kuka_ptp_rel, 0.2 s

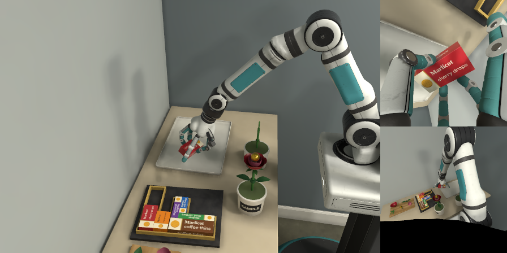R joints 4 24 113 1 17 18, 647 -44 151, 42 -3 -91, 83 -39 40, 53, tips 0 -35 147, 99 -32 140, 20 28 146, -21 28 147, -97 -32 141. Torso joints 677. Base. Camera 386 1023 1001, 20 -80 -57, -97 -22 -3

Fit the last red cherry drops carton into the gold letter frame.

PTP_REL {A1 -3.88, A2 1.75, A3 -3.30, A4 -0.52, A5 -0.14, A6 -1.36}
GRIP(38.0)
